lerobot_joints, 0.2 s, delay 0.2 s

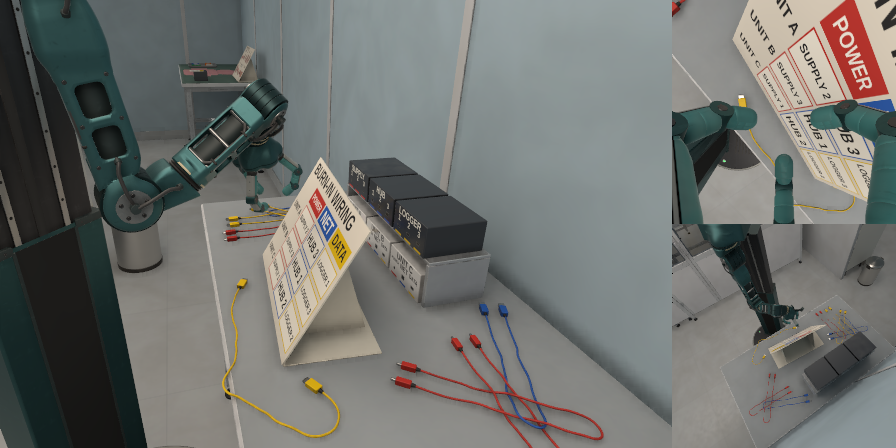R joints -56 2 125 50 -111 96, 183 324 232, 6 31 -95, 93 -36 -5, 53, tips 0 -35 140, 30 17 140, -30 17 140. Torso joints 845. Base. Camera 659 -443 596, -35 83 -42, 91 40 3
{"j1.pos": -55.9, "j2.pos": 1.5, "j3.pos": 125.0, "j4.pos": 50.0, "j5.pos": -110.6, "j6.pos": 96.2, "grip.pos": 36, "thumb_x.pos": 0.0, "thumb_y.pos": -35.1, "thumb_z.pos": 139.8, "index_x.pos": 30.2, "index_y.pos": 17.4, "index_z.pos": 140.4, "middle_x.pos": -30.2, "middle_y.pos": 17.4, "middle_z.pos": 140.3, "t1.pos": 845.0, "forward.pos": 0.0, "left.pos": 0.0, "turn_left.pos": 0.0}

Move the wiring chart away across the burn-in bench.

{"j1.pos": -48.8, "j2.pos": 9.9, "j3.pos": 128.4, "j4.pos": 56.6, "j5.pos": -111.9, "j6.pos": 129.3, "grip.pos": 36, "thumb_x.pos": 0.0, "thumb_y.pos": -35.5, "thumb_z.pos": 140.8, "index_x.pos": 29.9, "index_y.pos": 17.5, "index_z.pos": 140.2, "middle_x.pos": -30.3, "middle_y.pos": 17.7, "middle_z.pos": 140.4, "t1.pos": 845.0, "forward.pos": 0.0, "left.pos": 0.0, "turn_left.pos": 0.0}
